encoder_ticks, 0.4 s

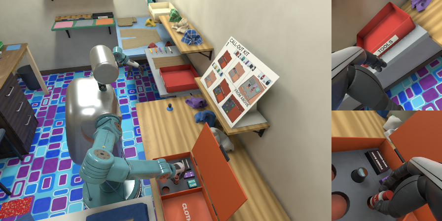R joints 42 123 -60 129 113 -16 -18, 367 -442 64, 0 0 -100, 95 31 0, 16, tips 15 30 124, 22 60 125, 4 62 125. L joints 3 55 51 137 73 -105 18, 371 429 151, 0 0 -100, -100 0 0, 96, tips 15 12 123, 21 -106 124, 4 -106 125. Torso joints 194. Base. Camera 129 -948 1012, 25 70 -66, 94 -34 0
2523,3452,1370,3519,3332,1870,1842,16,15,30,124,22,60,125,4,62,125,2080,2675,2628,3606,2874,852,2249,96,15,12,123,21,-106,124,4,-106,125,194,0,0,2048

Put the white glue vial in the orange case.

2516,3451,1368,3520,3325,1879,1846,1,15,43,121,21,53,123,4,57,123,2080,2675,2628,3606,2874,852,2249,96,15,12,123,21,-106,124,4,-106,125,194,0,0,2048
